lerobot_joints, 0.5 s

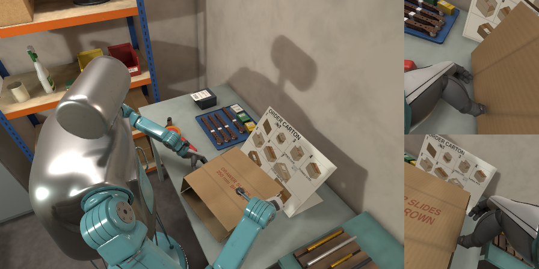R joints 36 35 -25 107 46 -79 31, 518 -192 967, -8 28 -96, 99 15 -4, 57, tips 17 10 124, 22 82 125, 4 82 125. L joints 6 48 -41 115 23 -37 110, 389 140 820, 11 -83 -54, -78 -41 47, 73, tips 15 -4 124, 21 -93 125, 4 -92 126. Torso joints 348. Base. Camera 192 -570 1795, 19 69 -70, 96 -29 -2
{"right_j1.pos": 36.4, "right_j2.pos": 34.7, "right_j3.pos": -24.6, "right_j4.pos": 107.0, "right_j5.pos": 45.7, "right_j6.pos": -79.2, "right_j7.pos": 30.7, "right_grip.pos": 59, "right_thumb_x.pos": 17.1, "right_thumb_y.pos": 9.9, "right_thumb_z.pos": 124.4, "right_index_x.pos": 22.4, "right_index_y.pos": 82.0, "right_index_z.pos": 125.4, "right_middle_x.pos": 4.1, "right_middle_y.pos": 81.6, "right_middle_z.pos": 124.8, "left_j1.pos": 6.0, "left_j2.pos": 47.7, "left_j3.pos": -41.5, "left_j4.pos": 114.8, "left_j5.pos": 23.4, "left_j6.pos": -37.4, "left_j7.pos": 109.7, "left_grip.pos": 76, "left_thumb_x.pos": 14.8, "left_thumb_y.pos": -4.3, "left_thumb_z.pos": 124.3, "left_index_x.pos": 21.1, "left_index_y.pos": -93.4, "left_index_z.pos": 125.3, "left_middle_x.pos": 4.0, "left_middle_y.pos": -91.7, "left_middle_z.pos": 125.6, "t1.pos": 348.2, "forward.pos": 0.0, "left.pos": 0.0, "turn_left.pos": 0.0}

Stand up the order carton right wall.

{"right_j1.pos": 45.0, "right_j2.pos": 24.6, "right_j3.pos": -24.5, "right_j4.pos": 85.0, "right_j5.pos": 60.6, "right_j6.pos": -93.7, "right_j7.pos": 35.7, "right_grip.pos": 65, "right_thumb_x.pos": 14.8, "right_thumb_y.pos": 7.8, "right_thumb_z.pos": 124.1, "right_index_x.pos": 21.2, "right_index_y.pos": 84.9, "right_index_z.pos": 125.2, "right_middle_x.pos": 4.1, "right_middle_y.pos": 85.1, "right_middle_z.pos": 124.8, "left_j1.pos": -10.1, "left_j2.pos": 36.8, "left_j3.pos": -29.6, "left_j4.pos": 112.4, "left_j5.pos": -1.3, "left_j6.pos": -19.9, "left_j7.pos": 116.3, "left_grip.pos": 25, "left_thumb_x.pos": 15.9, "left_thumb_y.pos": -26.3, "left_thumb_z.pos": 121.6, "left_index_x.pos": 20.7, "left_index_y.pos": -74.9, "left_index_z.pos": 124.9, "left_middle_x.pos": 4.1, "left_middle_y.pos": -78.8, "left_middle_z.pos": 124.5, "t1.pos": 348.1, "forward.pos": -0.1, "left.pos": 0.0, "turn_left.pos": 0.0}
